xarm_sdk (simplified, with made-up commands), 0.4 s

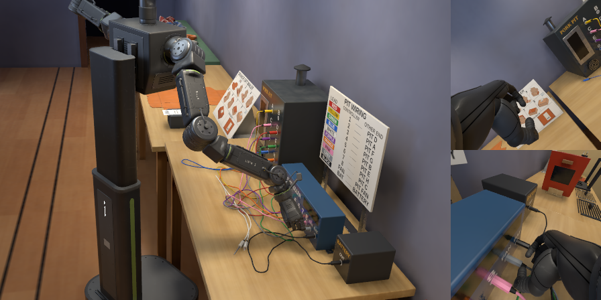R 197 -691 63, 49 -5 -87, -46 -86 -21, 10, tips 15 23 91, 14 56 92, 5 36 62, -8 34 55, -18 33 50. L 400 298 353, 29 -17 -94, -82 47 -34, 13, tips 14 -22 90, 14 -58 92, 5 -37 62, -8 -34 55, -18 -33 50. Base. Camera -1005 -1518 994, 64 65 -42, 73 -68 5
right.set_servo_cartesian([197.4, -690.9, 62.7, -166.4, -26.2, -34.2])
right.set_gripper_position(110)
right.move_thumb(14.6, 23.1, 90.8)
right.move_index(14.5, 55.8, 91.9)
right.move_middle(5.4, 36.3, 62.4)
right.move_ring(-8.2, 34.2, 55.0)
right.move_little(-18.2, 32.8, 50.4)
left.set_servo_cartesian([400.2, 297.8, 353.4, -160.3, -0.1, -120.1])
left.set_gripper_position(138)
left.move_thumb(14.3, -21.5, 90.5)
left.move_index(14.3, -57.6, 91.6)
left.move_middle(5.4, -36.7, 62.2)
left.move_ring(-8.0, -34.0, 55.1)
left.move_little(-17.8, -32.9, 50.3)
base.move(0.0, 0.0, 0.0)

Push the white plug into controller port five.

right.set_servo_cartesian([175.1, -682.5, 75.3, -163.9, -15.3, -13.9])
right.set_gripper_position(109)
right.move_thumb(14.5, 23.8, 90.6)
right.move_index(14.2, 56.4, 91.7)
right.move_middle(5.4, 36.4, 62.6)
right.move_ring(-8.2, 34.2, 55.1)
right.move_little(-18.0, 32.8, 50.4)
left.set_servo_cartesian([400.0, 297.8, 353.5, -160.3, -0.1, -120.1])
left.set_gripper_position(141)
left.move_thumb(14.4, -21.4, 90.5)
left.move_index(14.3, -57.9, 91.6)
left.move_middle(5.4, -36.4, 62.0)
left.move_ring(-8.0, -33.9, 54.8)
left.move_little(-17.7, -33.0, 50.3)
base.move(0.1, 0.0, 0.0)
